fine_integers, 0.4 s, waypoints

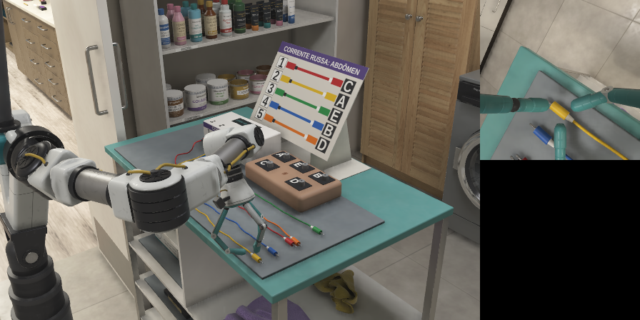R 440 -473 15, 0 -42 -91, 0 91 -42, 29, tips 0 -21 168, 18 11 167, -18 11 168. Base. Camera -175 -1384 832, 49 75 -44, 83 -56 -4
44045,-47266,1537,-56,-30652,6796,2937,0,-2121,16764,1815,1083,16744,-1796,1071,16772,0,0,0

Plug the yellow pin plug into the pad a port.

44865,-47601,-571,15,-30661,6854,2934,0,-2175,16815,1791,1078,16732,-1785,1073,16781,-3,-2,0
